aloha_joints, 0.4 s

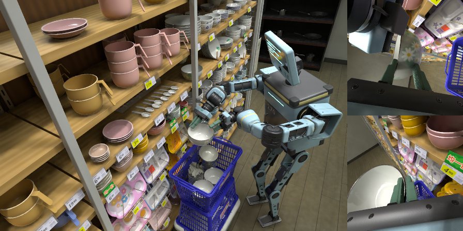R joints 97 9 -68 74 -137 65 48, 670 35 1219, 78 32 -54, 33 -94 -8, 7. L joints 110 18 -102 110 -164 104 18, 565 78 1203, 95 27 -14, -11 -10 -99, 37. Torso joints 503. Camera 961 1104 2113, -14 -80 -59, -97 22 -7
[1.917, 0.307, -1.777, 1.914, -2.859, 1.822, 0.310, 0.34, 1.700, 0.161, -1.195, 1.300, -2.386, 1.135, 0.841, 0.06, 0.503]

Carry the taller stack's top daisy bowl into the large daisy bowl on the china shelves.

[1.916, 0.307, -1.778, 1.914, -2.858, 1.821, 0.310, 0.29, 1.699, 0.162, -1.191, 1.302, -2.382, 1.134, 0.845, 0.00, 0.504]
